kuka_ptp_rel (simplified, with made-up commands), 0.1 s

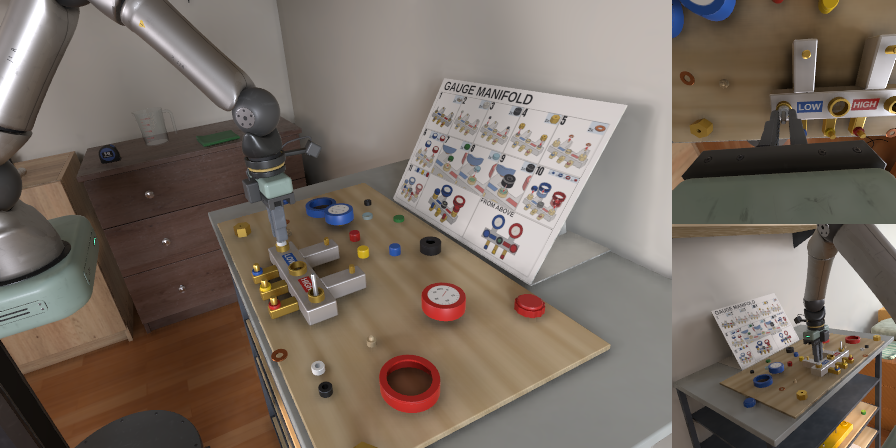R joints -3 34 -32 108 25 45 -45, 495 -184 77, 0 0 -100, 4 -100 0, 13. Torso joints 506. Camera 349 -864 439, 32 83 -46, 91 -41 -11

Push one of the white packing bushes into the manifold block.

PTP_REL {A1 0.13, A2 0.21, A3 0.15, A4 0.03, A5 0.15, A6 -0.23, A7 -0.11}
